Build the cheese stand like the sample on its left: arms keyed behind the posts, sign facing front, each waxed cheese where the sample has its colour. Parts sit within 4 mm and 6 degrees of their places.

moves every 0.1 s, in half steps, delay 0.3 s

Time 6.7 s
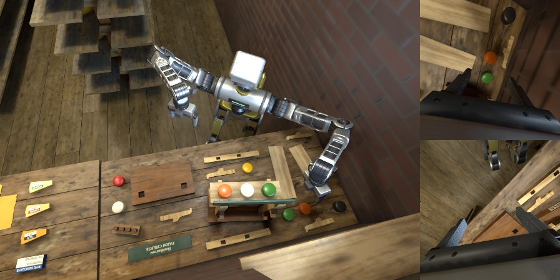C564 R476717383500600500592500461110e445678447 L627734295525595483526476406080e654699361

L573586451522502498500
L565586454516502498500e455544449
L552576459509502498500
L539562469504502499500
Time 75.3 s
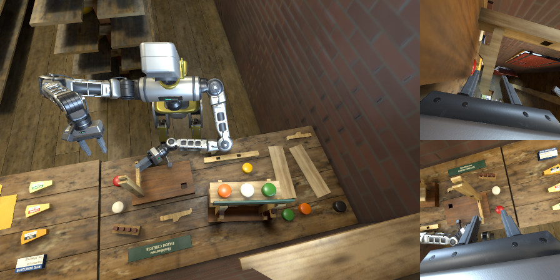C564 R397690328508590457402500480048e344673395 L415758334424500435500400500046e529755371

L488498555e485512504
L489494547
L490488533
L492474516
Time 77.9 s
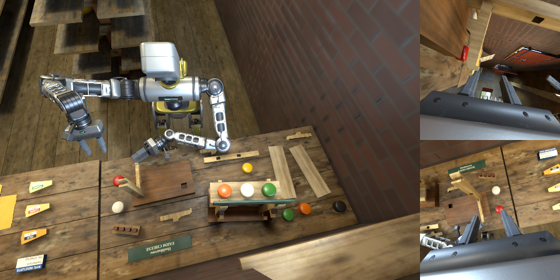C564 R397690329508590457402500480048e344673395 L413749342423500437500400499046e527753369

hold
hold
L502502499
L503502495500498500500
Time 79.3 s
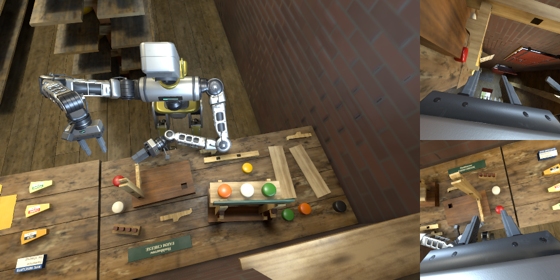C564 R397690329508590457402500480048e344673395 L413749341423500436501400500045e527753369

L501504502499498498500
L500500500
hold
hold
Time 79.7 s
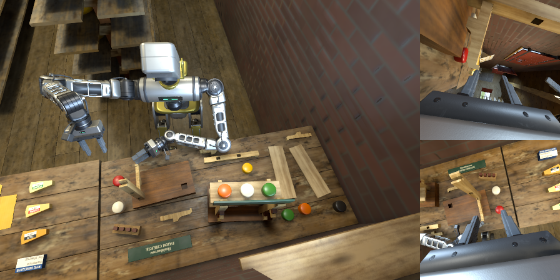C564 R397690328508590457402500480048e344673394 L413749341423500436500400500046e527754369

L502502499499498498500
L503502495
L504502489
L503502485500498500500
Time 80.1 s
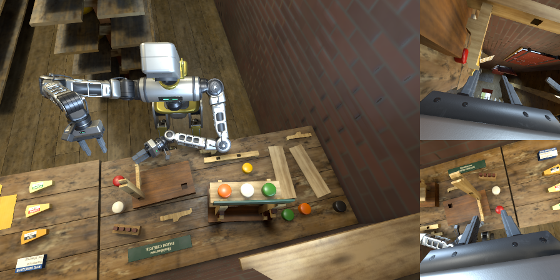C564 R397690328508590457402500480048e344673395 L413749341424500435500400500046e527754369

L505502481
L507502479
L507502477
L509504475
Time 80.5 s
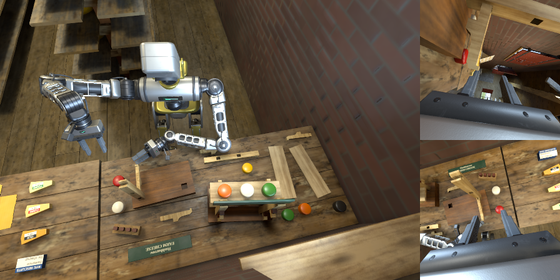C564 R397690329508590457402500480048e344673395 L413749340423500436500400500045e527754369

L507504474
L509506473
L509506473
L511506471499494496500
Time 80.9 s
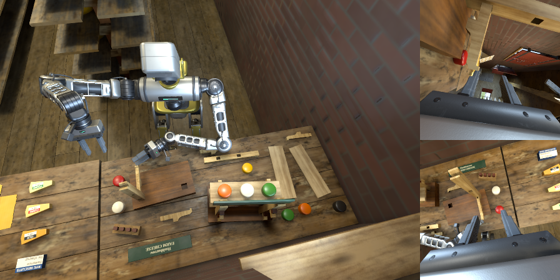C564 R397690329508590457402500480048e344673395 L413749339423500436501400500045e528753369

L509504470
L511504469
L511506469
L513506467
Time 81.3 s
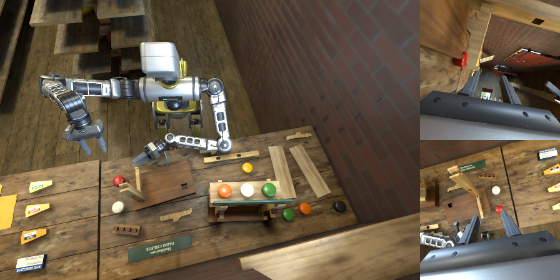C564 R397690329508590457402500480048e344673395 L414749337423500437500400499045e528752368

L500500500500500500500
hold
hold
hold
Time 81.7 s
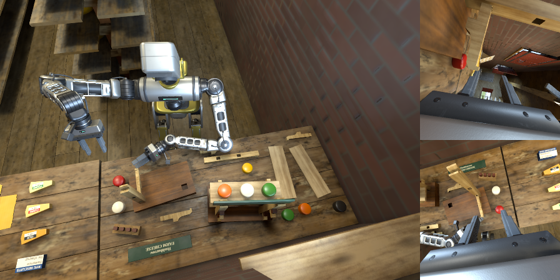C564 R397690329509590457402500480048e344673395 L414749335422500437500400499046e529751368

hold
hold
R502500499500500500496 L499494511
L496484521
L496474524498504501500
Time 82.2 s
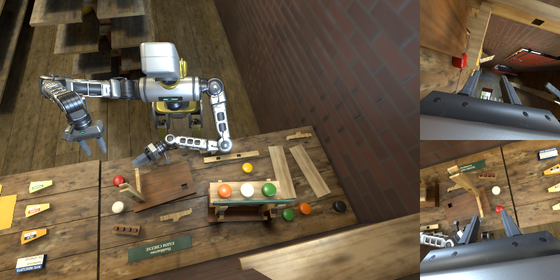C564 R397690328508590457402500480048e344673395 L414749336422500437500400499046e528752368

L496466518498510504500
L493452508493522508500
L490440503490534510500
L486436501491544505500e531428471
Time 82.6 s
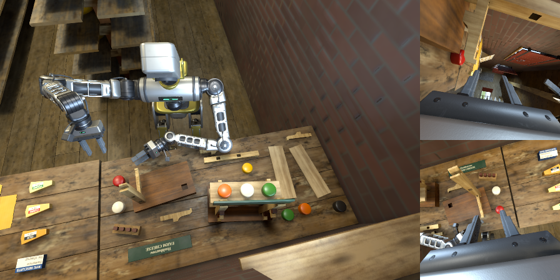C564 R397690328508590457402500480044e344673394 L413745340421499438501400500046e529750367

L485436507493552501500e526404465
L490444510495552491500e523390467
L497454515500550480500e516388475
L505462513502546470500e512380483
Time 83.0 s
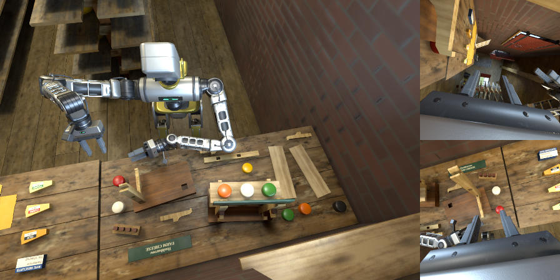C564 R397690328508590457402500480044e344673394 L410731341406492466507400505046e534736362

L514468512502540463500e507378492
L526478507503530455500e504376502
L536478504506522449500e501382512
L546476500507514447500e500390520
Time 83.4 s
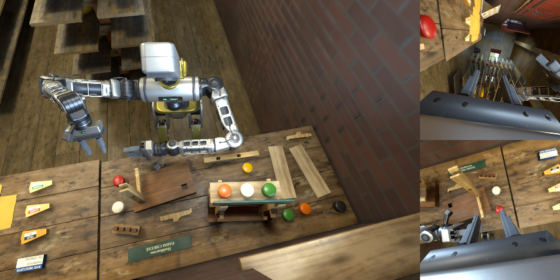C564 R397690328508590457402500480044e344673394 L411722343401511499488401505046e537712358

R500502500 L553474497507506447500e498406524
R504514499 L562468495507496447500e502416529
R510532500497500500500 L569462494504490446500e503422533
R517560499 L573452493502482448500e499416541
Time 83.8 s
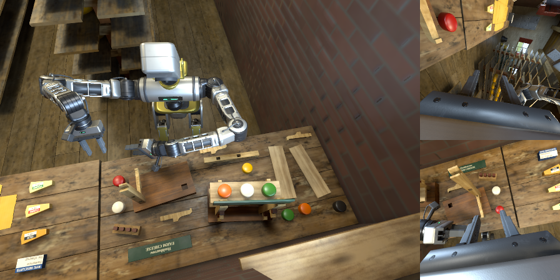C564 R397690328508590457402500480044e344673394 L419718343410543510458410505046e537689361

R523588497498498497500 L575444495502478450500e497414551
R529608498495494497500 L574438501501474456500e493418556
R532620498493492498500 L572436505499474460500e493428556
R533624500494490499500 L562438508498478468500e493442549
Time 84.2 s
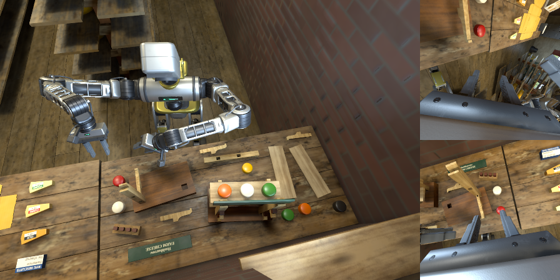C564 R400699328509589456402499480044e342677394 L434709342432573504427432497046e537671370

R533624500494490499500 L548446506499486476500e491458537
R533620500494490499500 L526460505499494486500
R531612501493492498500 L512474503
R527594502 L504486502500500500500
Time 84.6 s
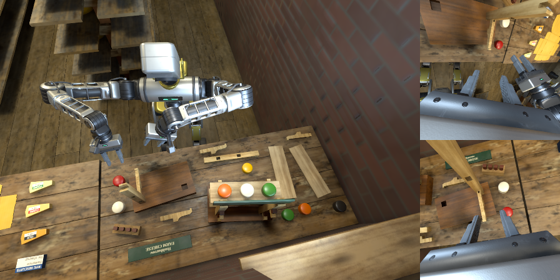C564 R406725327512587453404500474044e339685392 L448695342454588493413453483046e536658380

R521574504499498498500
R514550502499498498500e508506484
R507532499
hold
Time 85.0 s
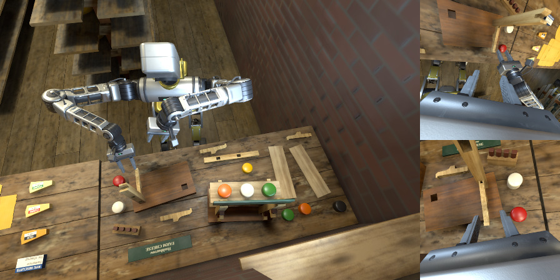C564 R413747327515586450405499469044e340691386 L451690343457590492412457482046e536657382

R500504500
R500500500
hold
hold
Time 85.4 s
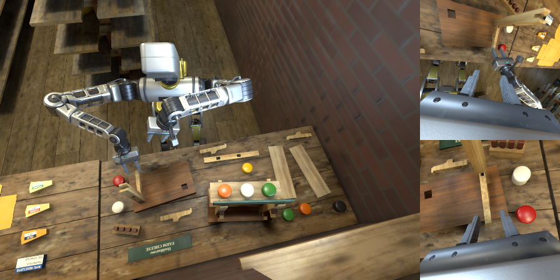C564 R414753328516585450405500469044e341691385 L451690343457590492412456482046e536657382

R501510494
R503522488
R505534481
R507538479
R505530483
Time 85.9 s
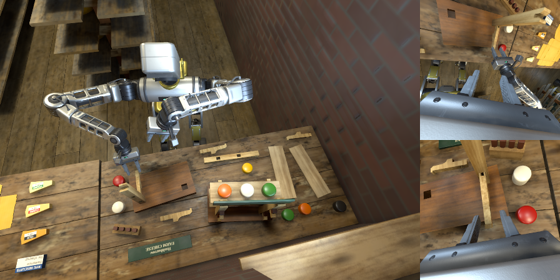C564 R414755326516585450405500469044e342691383 L451690343457590492412456482046e536657382

R504520489
hold
hold
hold
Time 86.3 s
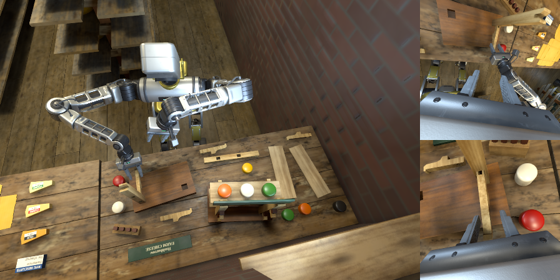C564 R416761323516585450405500469044e344693379 L451690343457590492412456482046e536657382

R500500500500500500460
R499500498500500500460
R499500498500500500460
R500500500500500500485
hold
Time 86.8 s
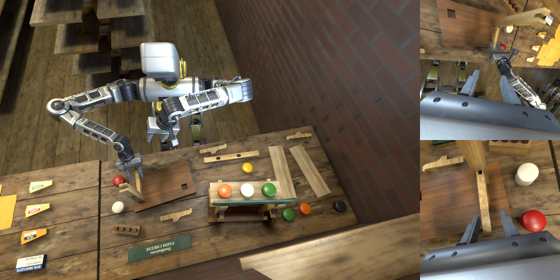C564 R416762323516585450405500469027e344693379 L451690343457590492412456482046e536657382

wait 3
R500496500504500502500
R500494500507500502500
R500494500507500502500
hold
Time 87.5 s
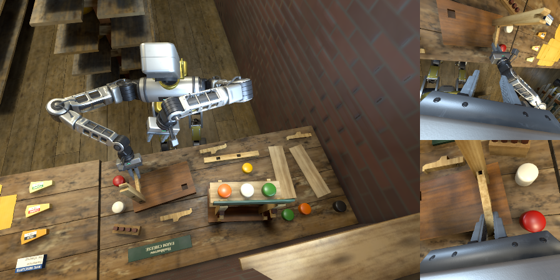C564 R416761323516586451405500469015e344693379 L451690343457590492412456482046e536657382

hold
hold
R500500497
R501502494499500498500
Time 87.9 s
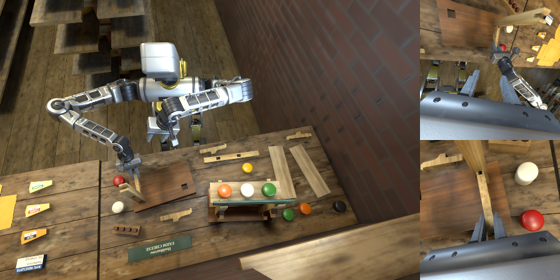C564 R416761323515587454405500469015e345692378 L451690343457590492412456482046e536657382

R504502492
R503500490
R504498489
R504500489
R504500489
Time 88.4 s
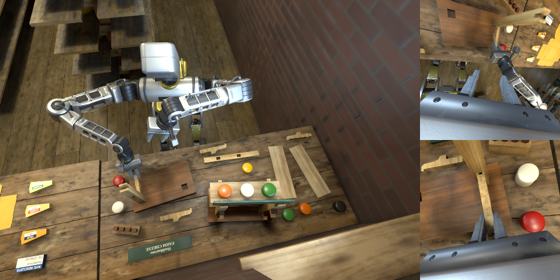C564 R416761321516587453405500469015e346692378 L451690343457590492412456482046e536657382

R503500490e509492493
R504500489
R504498489
R503500490
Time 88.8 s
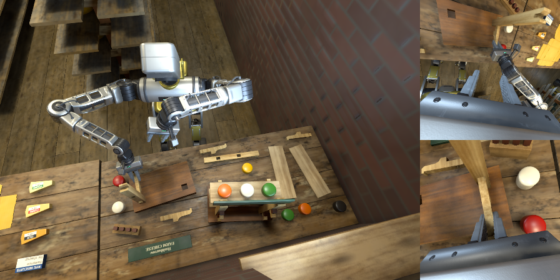C564 R417761319516587453405500469015e347692376 L451690343457590492412456482046e536657382

R503500490
R504500489
R504498489
R504498489
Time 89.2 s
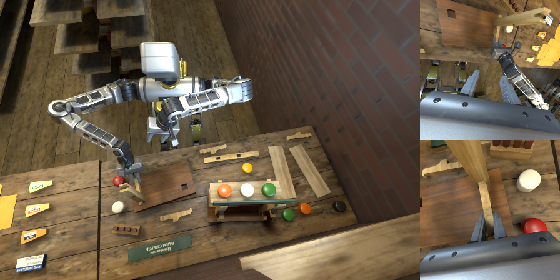C564 R418761317516587453405500469015e348691375 L451690343457590492412456482046e536657382

R504500489
R504500489
R503500490
R501500492
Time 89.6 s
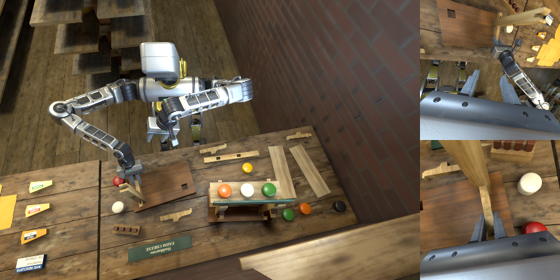C564 R418761314516587453405500469015e350691373 L451690343457590492412456482046e536657382

hold
R500500500500500500500
hold
hold
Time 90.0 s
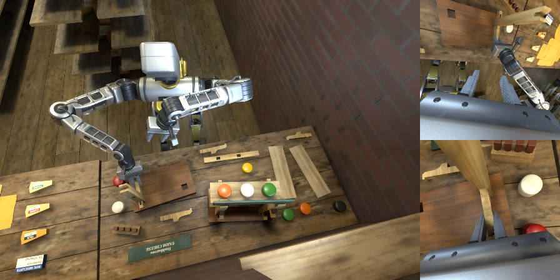C564 R419761313516587454405500469015e350691373 L451690343457590492412456482046e536657382

hold
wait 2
R499500498497500500519
hold
hold
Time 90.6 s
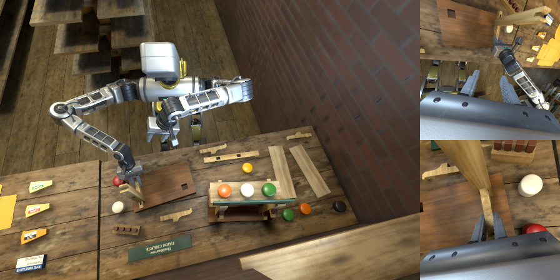C564 R419761314516587454405500469015e350691373 L451690343457590492412456482046e536657382

hold
hold
hold
R498486507
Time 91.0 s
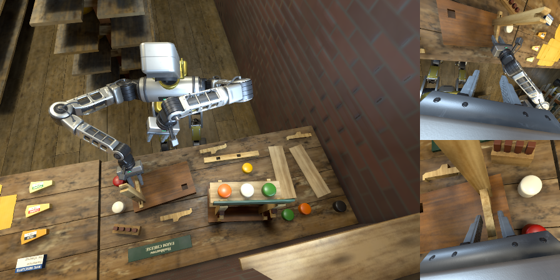C564 R419761313516587453405500469034e350691373 L451690343457590492412456482046e536657382

R495472514
R493460521500502500500
R490456520502504499500
R483454508513516490500
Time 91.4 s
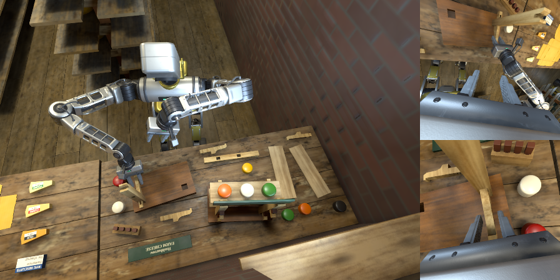C564 R418758315516587453405500469034e349690374 L451690343457590492412456482046e536657382

R475454494525528480500
R468448485537540473500
R464444480546544471500
R465448481546536477500
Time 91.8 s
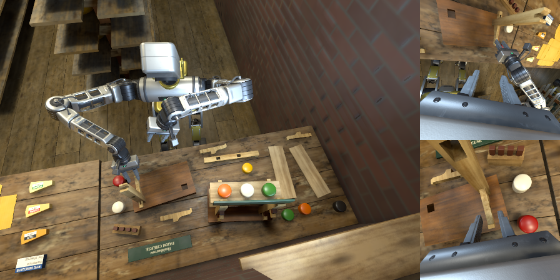C564 R415748317517590459402509480034e346688379 L451690343457590492412456482046e536657382

R472458487536524484500
R480470490524512492500
R488482494515502496500
hold
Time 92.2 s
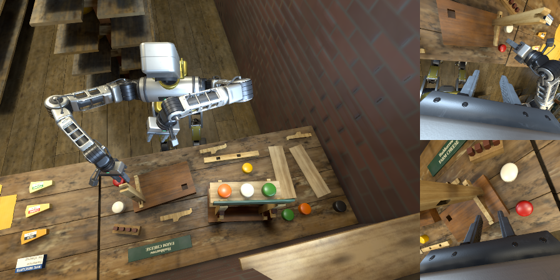C564 R407737313525595482404527512034e347687378 L451690343457590492412456482046e536657382

R499498498
hold
hold
B497500496
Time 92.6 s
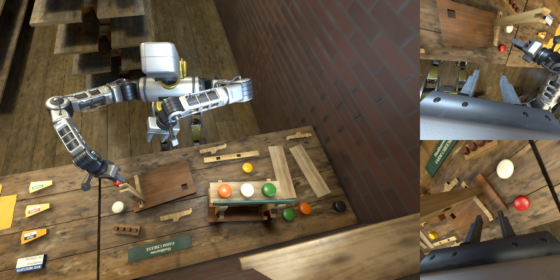C564 R406735312527596488405528514034e348687377 L451690343457590492412456482046e536657382

B487500486
B473501471
R497498505 B459502457
L497498505 B448502445
R498498504 B441503437
B438504434
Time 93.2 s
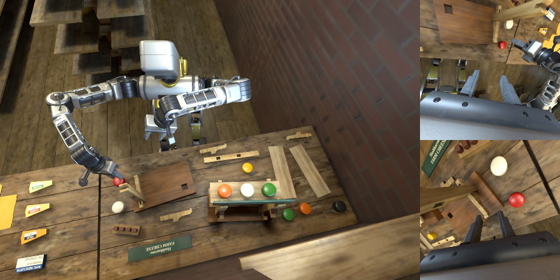C564 R399735322526596487406528520034e344687395 L445690350457590494411456487046e531657386

L501498502 B439504434
B444503439
B451502447
B462502458
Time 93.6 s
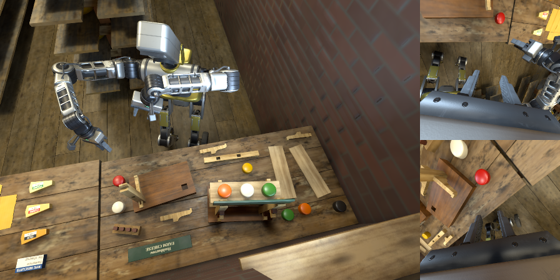C564 R377735366522596481412528539034e339687444 L429690384457590503410457506046e521657398

B475501472
R502502496 L502502496 B490501488
R502504493 L502502493 B503500495
Re503492498 B515500493
